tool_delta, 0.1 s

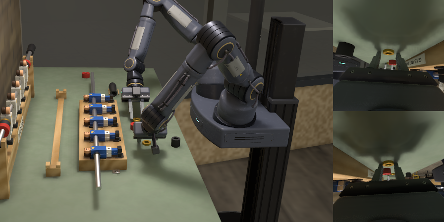R -72 762 1783, 12 71 -70, 99 0 16, 31. L -25 762 1584, -11 71 70, -99 0 -16, 43. Base. Camera 779, 2 38 93, 100 -6 0

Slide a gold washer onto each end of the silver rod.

R500501500500499500469 L500500500500500500468 B500500500
